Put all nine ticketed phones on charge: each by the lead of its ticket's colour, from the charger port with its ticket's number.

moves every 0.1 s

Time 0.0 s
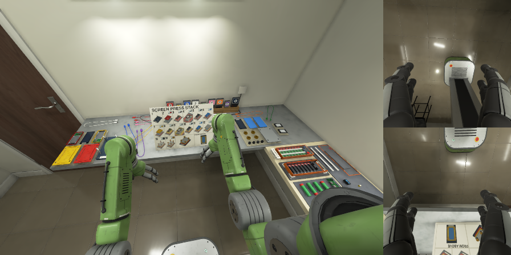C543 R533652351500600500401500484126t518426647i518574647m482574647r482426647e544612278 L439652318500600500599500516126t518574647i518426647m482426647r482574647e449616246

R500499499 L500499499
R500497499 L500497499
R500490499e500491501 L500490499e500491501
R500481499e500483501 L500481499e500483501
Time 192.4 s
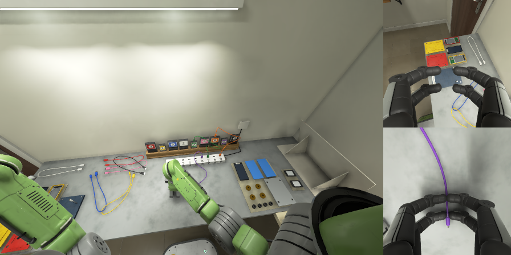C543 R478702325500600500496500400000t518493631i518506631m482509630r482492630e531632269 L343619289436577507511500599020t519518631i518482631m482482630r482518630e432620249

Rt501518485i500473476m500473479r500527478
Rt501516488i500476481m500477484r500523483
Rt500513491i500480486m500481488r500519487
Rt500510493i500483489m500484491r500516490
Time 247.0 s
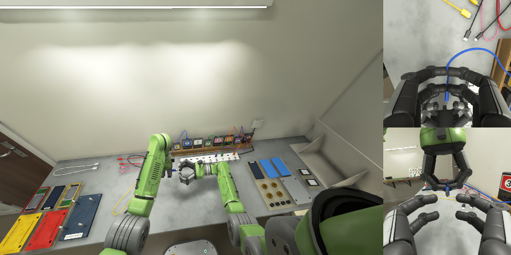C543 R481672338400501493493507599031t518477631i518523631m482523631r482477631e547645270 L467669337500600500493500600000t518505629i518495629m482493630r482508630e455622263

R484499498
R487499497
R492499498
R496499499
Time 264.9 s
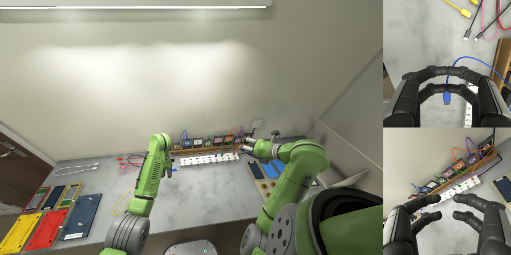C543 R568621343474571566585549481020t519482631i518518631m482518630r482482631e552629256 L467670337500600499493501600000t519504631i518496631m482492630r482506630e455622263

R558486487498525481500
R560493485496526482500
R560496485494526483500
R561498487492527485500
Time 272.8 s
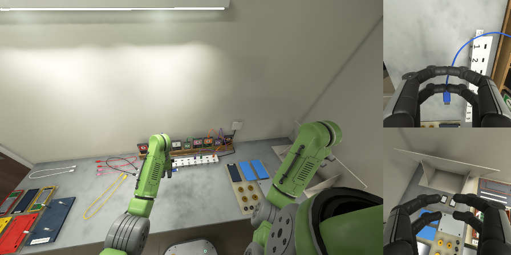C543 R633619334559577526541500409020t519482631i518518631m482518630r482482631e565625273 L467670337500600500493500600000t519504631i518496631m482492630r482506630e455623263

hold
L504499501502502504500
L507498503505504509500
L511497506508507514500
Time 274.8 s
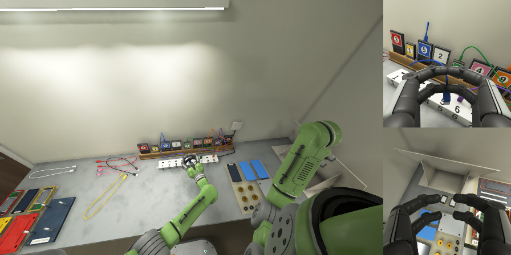C543 R633619334559577526541500409020t519482631i518518631m482518630r482482631e564625273 L494669361458514589587478545000t519504631i518496631m482492630r482506630e468638253

L499509519510520517500
L495510517508518515500
L494510514505514512500
L495511510503508507500
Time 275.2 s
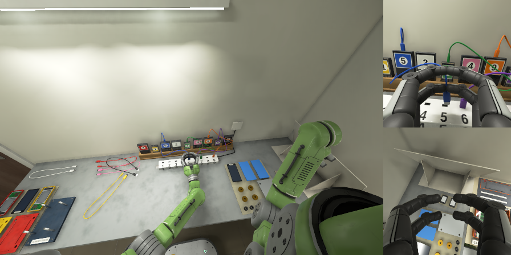C543 R633619334559577526541500409020t519482631i518518631m482518630r482482631e565625273 L495673370484494599599498516000t519504631i518496631m482492630r482506630e464641253

L496511507501503503500
L497508503
hold
hold
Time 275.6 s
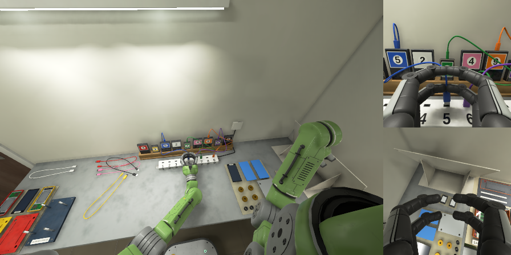C543 R633619334559577526541500409020t519482631i518518631m482518630r482482631e564625273 L495676372487493599599500513000t519504631i518496631m482492630r482506630e465642255

hold
L500501500500501501500
L502503500500502503500
L503505501500503503500
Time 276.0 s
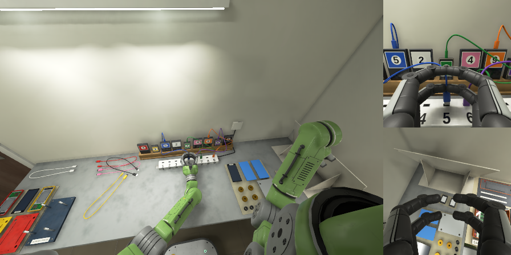C543 R633619334559577526541500409020t519482631i518518631m482518630r482482631e565625273 L495677372489492599599503511000t519504631i518496631m482492630r482506630e465642256

L503505501500503503500
L502505500
L501503499500501501500
L499504498
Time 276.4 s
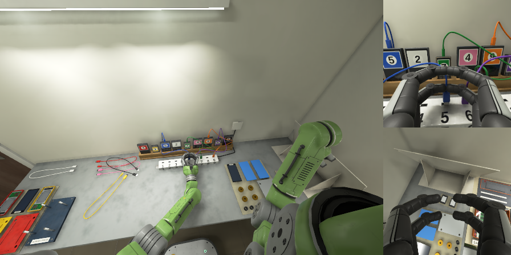C543 R633619334559577526541500409020t519482631i518518631m482518630r482482631e564625273 L496679373491492599599505509000t519504631i518496631m482492630r482506630e465642257

L498506497
L499508493
L499510489
L498513489
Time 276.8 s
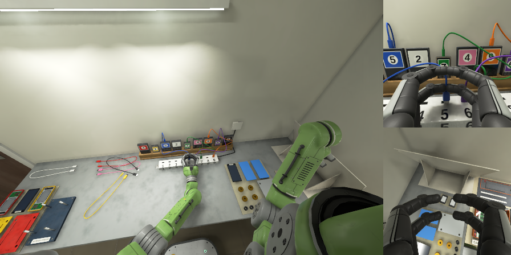C543 R633619334559577526541500409020t519482631i518518631m482518630r482482631e565625274 L497679372492491599599505509000t519504631i518496631m482491631r482506631e466642257

L497515492
L497518494m500534467r500467466
L496520495
hold
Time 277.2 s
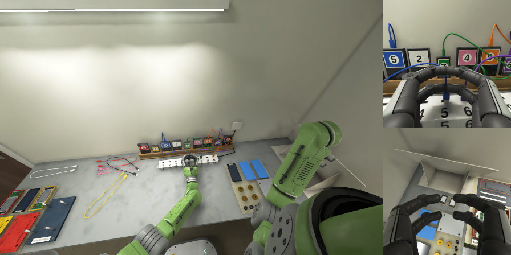C543 R633619334559577526541500409020t519482631i518518631m482518630r482482631e565625275 L497679373492489599600504509000t519504631i518496631m482491631r482506631e466642259

Lm500534466
hold
hold
L497514495
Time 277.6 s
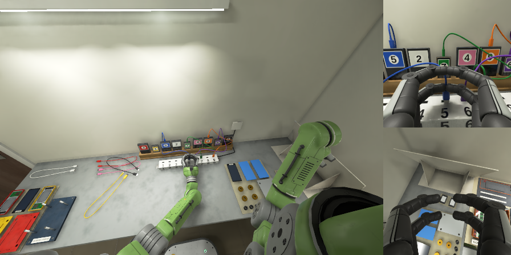C543 R633619334559577526541500409020t519482631i518518631m482518630r482482631e565625275 L497679373492489599600504509000t519504631i518496631m482491631r482506631e466642259

L497508495
L498501496
L499496498
L499494500r500467465
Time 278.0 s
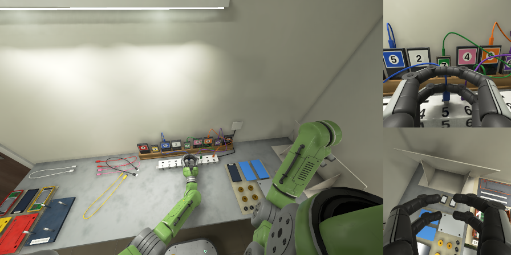C544 R633619334559577526541499409020t519482631i518518631m482518630r482482631e564625273 L496678370492492599599505509000t519504631i518496631m482491631r482506631e464642254

L499493502
L498495503
L498496504
hold
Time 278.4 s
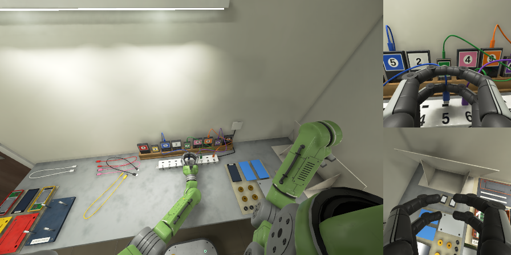C543 R633619334559577526541500409020t519482631i518518631m482518630r482482631e565625274 L496676373492492599599505509000t519504631i518496631m482491631r482506631e464642255

hold
hold
hold
hold
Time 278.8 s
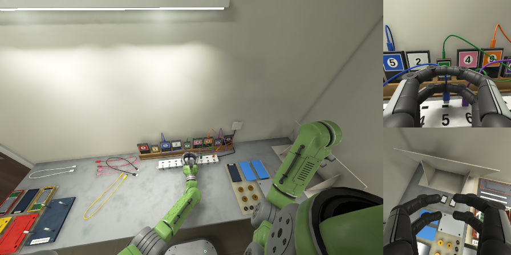C543 R633619334559577526541500409020t519482631i518518631m482518630r482482631e564625273 L496677373492492599599505509000t519504631i518496631m482491631r482506631e464642255

hold
L500499499
hold
L500499499
hold
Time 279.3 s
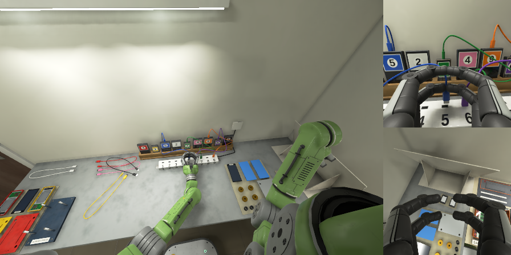C543 R633619334559577526541500409020t519482631i518518631m482518630r482482631e564625273 L496676373492492599599505509000t519504631i518496631m482491631r482506631e464642255

hold
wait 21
L499501498
L499502498
L498503498500499500500
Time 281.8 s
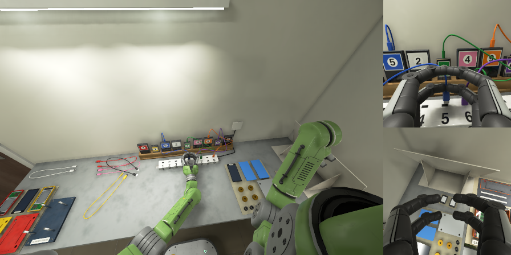C543 R633619334559577526541500409020t519482631i518518631m482518630r482482631e564625273 L496677372492492599599505509000t519504631i518496631m482491631r482506631e464642255

L498502499
L498503498
L499504498
L499505499
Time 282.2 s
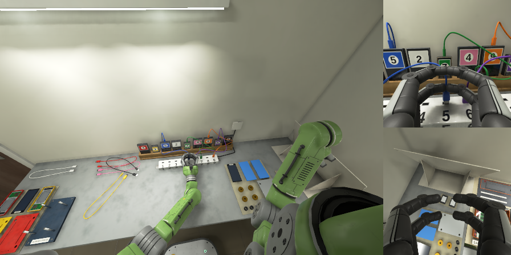C543 R633619334559577526541500409020t519482631i518518631m482518630r482482631e564625273 L496679372491492599599505510000t519504631i518496631m482491631r482506631e465642256

L499504499
hold
L499504498
hold
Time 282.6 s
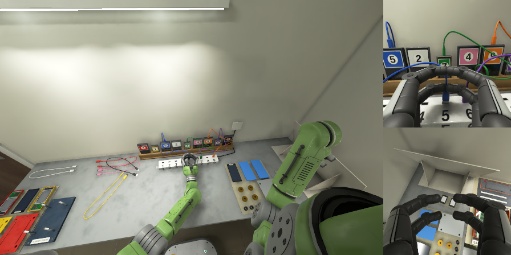C543 R633619334559577526541500409020t519482631i518518631m482518630r482482631e564625274 L496679373491492599599505510000t519504631i518496631m482491631r482506631e466642257

hold
hold
L498501498
L498499497
L499497497
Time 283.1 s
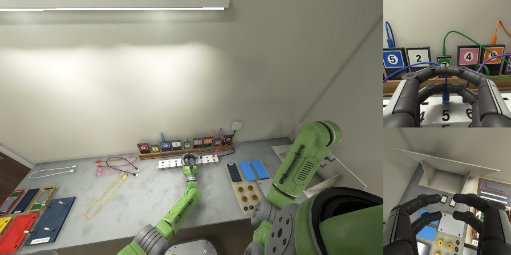C543 R633619334559577526541500409020t519482631i518518631m482518630r482482631e564625273 L496679372491492599599505510000t519504631i518496631m482491631r482506631e465642257

L499495498
L499494498
L499494498
L500494498
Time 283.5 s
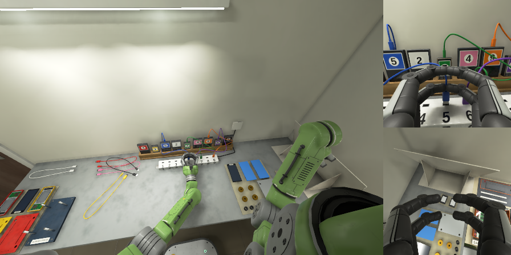C543 R633619334559577526541500409020t519482631i518518631m482518630r482482631e564625273 L496677372491492599599505510000t519504631i518496631m482491631r482506631e464642255

L500494499
hold
L499498500
hold
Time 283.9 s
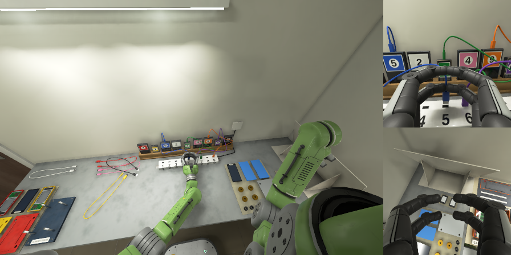C543 R633619334559577526541500409020t519482631i518518631m482518630r482482631e564625273 L496676372491492599599505510000t519504631i518496631m482491631r482506631e464642255

hold
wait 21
L498501499500499498500
L497503499501499497500
L497504500501499496500
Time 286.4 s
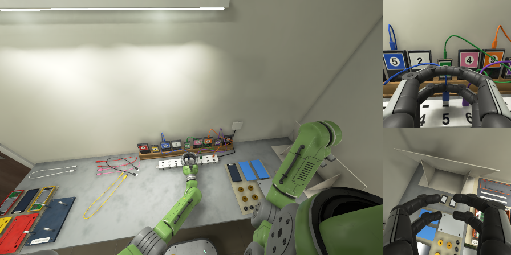C543 R633619334559577526541500409020t519482631i518518631m482518630r482482631e564625273 L496677372490492599599503511000t519504631i518496631m482491631r482506631e465642255

L497503500501499497500
L497504500500499498500
L498504499
L499504499
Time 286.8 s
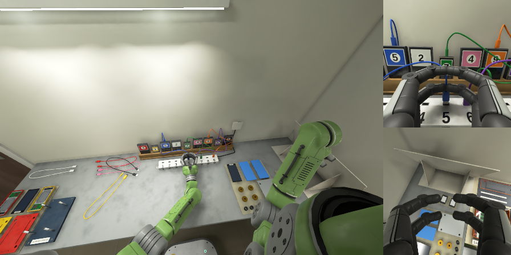C543 R633619334559577526541500409020t519482631i518518631m482518630r482482631e564625273 L495678373488492599599500512000t519504631i518496631m482491631r482506631e465642257

L499504498
L499504498
hold
hold
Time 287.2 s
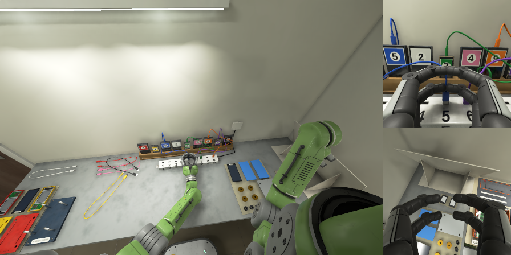C543 R633619334559577526541500409020t519482631i518518631m482518630r482482631e564625274 L495679373488492599599500512000t519504631i518496631m482491631r482506631e466642258

L499503499
hold
hold
hold
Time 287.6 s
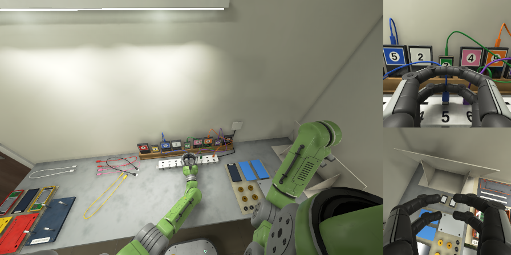C543 R633619334559577526541500409020t519482631i518518631m482518630r482482631e564625274 L495679373488492599599500512000t519504631i518496631m482491631r482506631e466642258

L498504496500505500500
L498505495500510500500
L497506495500512500500
L497508494499511500500
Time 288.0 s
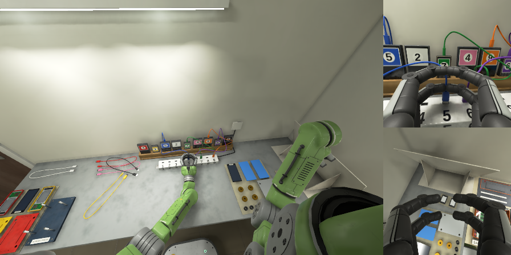C543 R633619334559577526541500409020t519482631i518518631m482518630r482482631e564625274 L495679373499491600600500501000t519504631i518496631m482491631r482506631e462643255

L497510494499508500500
L498512495
L497514495
L497516495
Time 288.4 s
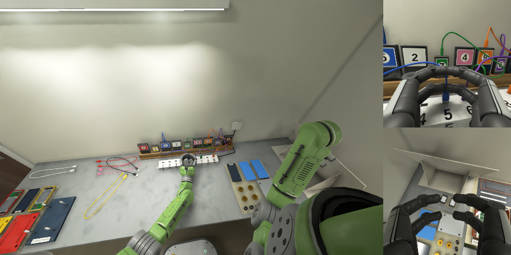C543 R633619334559577526541500409020t519482631i518518631m482518630r482482631e565625274 L495680373506490599600499494000t519504631i518496631m482491631r482506631e461644254

hold
hold
L497512496
hold
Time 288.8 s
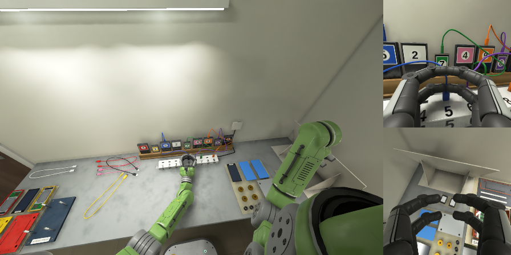C543 R633619334559577526541500409020t519482631i518518631m482518630r482482631e564625274 L495681373506490599600499494000t519504631i518496631m482491631r482506631e461644254

hold
L498507496
L498504496
L499502497
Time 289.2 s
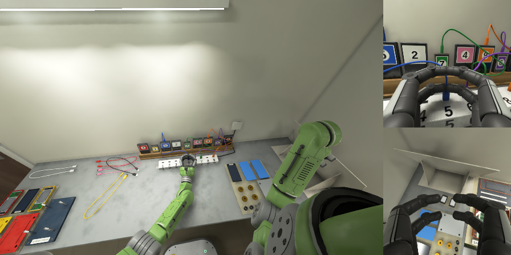C543 R633619334559577526541500409020t519482631i518518631m482518630r482482631e564625274 L495681372506491599600500494000t519504631i518496631m482491631r482506631e460644254

L499499497
L499498497499500500500
L499497497
hold
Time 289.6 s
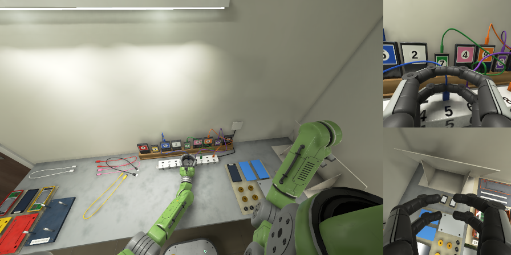C544 R633619334559577526541500409020t519482631i518518631m482518630r482482631e564625273 L495681372506492600600500494000t519504631i518496631m482492631r482506631e460644252

hold
hold
hold
hold
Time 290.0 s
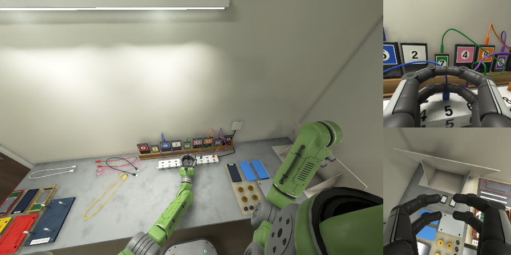C544 R633619333559577526541500409020t519482631i518518631m482518630r482482631e564625273 L495681371506492600600500494000t519504631i518496631m482492631r482506631e460644252

hold
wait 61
L500498498
L500499498t499476478i500535464m500533467r500468466
Lt499483485i500527475m500526477r500475476
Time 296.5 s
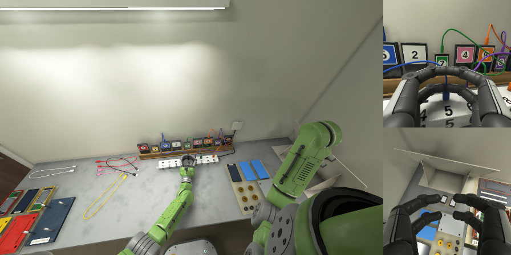C543 R633619334559577526541500409020t519482631i518518631m482518630r482482631e565625273 L495681371506492600600500494000t518504631i518496631m482491631r482506631e460644252

Lt500499495i500507492m500509492r500494492
Lt501511500i500490499m500494499r500509499
Lt501511501i500487500m500491500r500512500
Lt500509502m500489501r500512501
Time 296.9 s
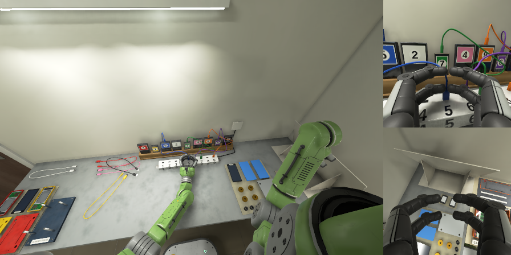C543 R633619334559577526541500409020t519482631i518518631m482518630r482482631e565625273 L495681371506492600600500494007t518513630i518490630m482488630r482511630e460644252

L499499499m500494501r500506501
Li500498500m500499500r500501500
L499499498
L500497489m500501500
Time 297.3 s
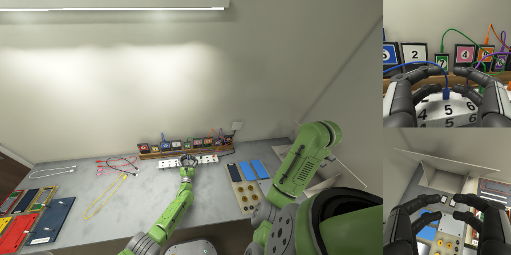C543 R633619334559577526541500409020t519482631i518518631m482518630r482482631e564625273 L495681371506492600600500494018t518517631i518483631m482483630r482517631e460644252

L501496477500500499500
L498494465500497495500
L493491459500493489500
L483491461499487482500
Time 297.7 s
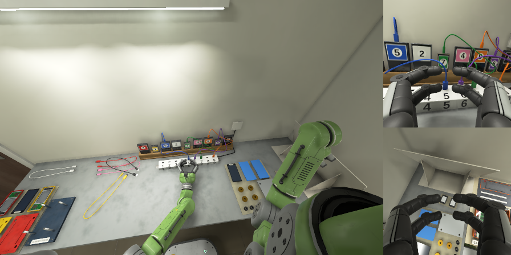C543 R633619334559577526541500409020t519482631i518518631m482518630r482482631e564625273 L494679359501493600600492499018t518517631i518483631m482483630r482517630e456645242

L473493468499483477500
L465495477498480476500
L461497483497478477500
L458497488497477478500
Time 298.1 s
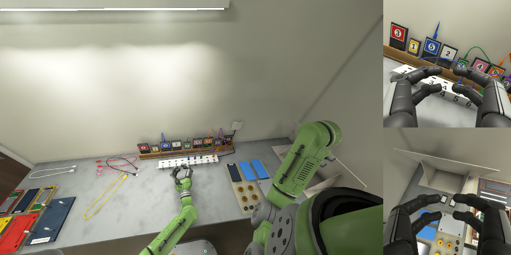C543 R633619334559577526541500409020t519482631i518518631m482518630r482482631e565625274 L481677349474500596589462524018t518517631i518483631m482483630r482517630e452644236

L457497490497477478500
L456496492497476478500
L457496493496476479500
L457496494495476479500
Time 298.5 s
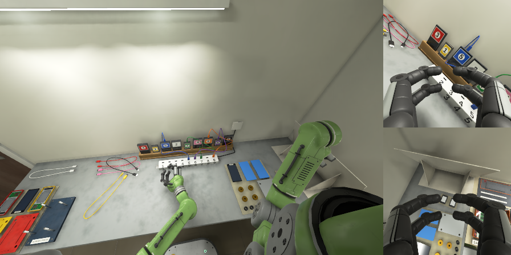C543 R633619334559577526541500409020t519482631i518518631m482518630r482482631e565625274 L463676345447517583562441551018t518517631i518483631m482483630r482517630e451642235

L457497495495476479500
L457496495495476479500
L457496495495476479500
L458496495495476479500
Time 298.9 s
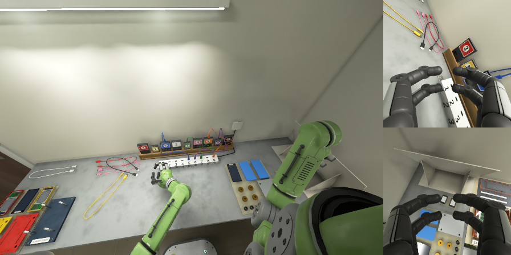C543 R633619334559577526541500409020t519482631i518518631m482518630r482482631e565625273 L446676342432541561523432570018t518517631i518483631m482483630r482517630e452640237

Re500501500 L458496495495476479500e504489515
L457495495495476478500
L457495494495477478500
L457496494495478478500
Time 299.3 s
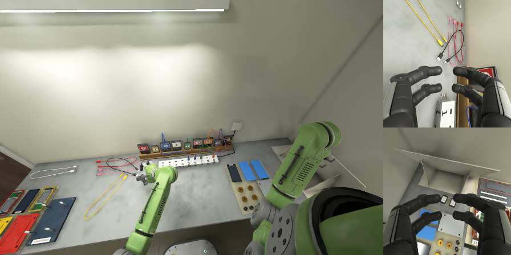C543 R633620334559577526541500409020t519482631i518518631m482518630r482482631e565626274 L429676340433566535478438575018t518517631i518483631m482483630r482517630e452637243

L456495494495479478500
L455496494496479477500
L455497494496480476500
L455498494497480476500
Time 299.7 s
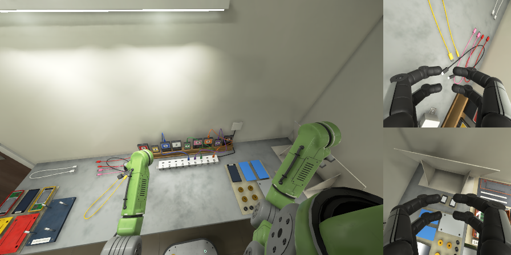C543 R633620334559577526541500409020t519482631i518518631m482518630r482482631e565626273 L414676337448584515443453568018t518517631i518483631m482483630r482517630e448633253

L455499494498481476500
L456503493498482475500
L459508493499483475500
L467513493499486478500
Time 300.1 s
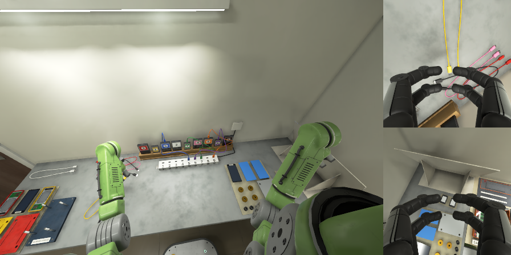C543 R633620334559577526541500409020t519482631i518518631m482518630r482482631e565626273 L395678334484599502413485547018t518517631i518483631m482483630r482517630e437628264

L476517494499489483500
L487519496499494490500
L496518498
L500512499
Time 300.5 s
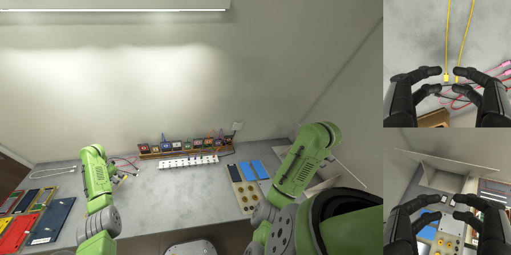C543 R633619334559577526541500409020t519482631i518518631m482518630r482482631e565626273 L389685333501600499408501538018t518517631i518483631m482483630r482517630e430627267

L501504499
hold
hold
hold
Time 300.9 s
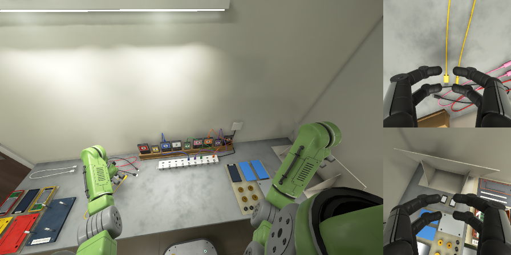C543 R633620334559577526541500409020t519482631i518518631m482518630r482482631e565626273 L389686333500600500408500538018t518517631i518483631m482483630r482517630e429628267

hold
hold
L501500499
hold
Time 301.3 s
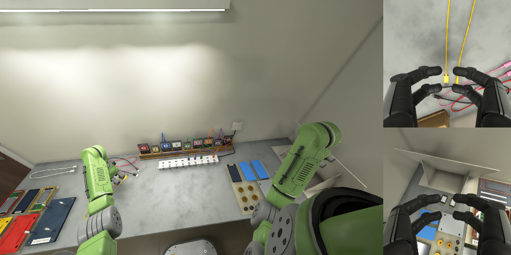C543 R633620334559577526541500409020t519482631i518518631m482518630r482482631e565626273 L389687333500600500408500538018t518517631i518483631m482483630r482517630e430628267

hold
hold
L501511502
L502522504
